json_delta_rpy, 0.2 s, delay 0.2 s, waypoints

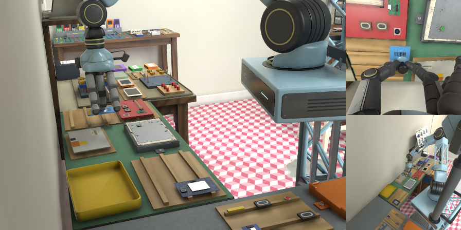R 607 -169 75, -1 4 -100, -24 97 5, 8, tips 0 -20 176, 30 126 155, 0 12 177, -30 125 157. Base. Camera 428 1025 442, -4 -94 -33, -100 5 -4

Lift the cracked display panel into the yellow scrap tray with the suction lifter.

{"arm": {"position": {"x": 16.8, "y": -16.6, "z": -17.9}, "rotation": {"roll": -0.3, "pitch": -0.1, "yaw": 0.0}, "grip": 0.00, "thumb": {"thumb_x": 0.0, "thumb_y": 36.3, "thumb_z": -21.0}, "index": {"index_x": 0.0, "index_y": 0.3, "index_z": -0.3}, "middle": {"middle_x": 0.0, "middle_y": -49.4, "middle_z": -37.5}, "ring": {"ring_x": 0.0, "ring_y": 2.1, "ring_z": -1.6}}, "base": {"forward": 0.7, "left": 0.0, "turn_left": 0.0}}
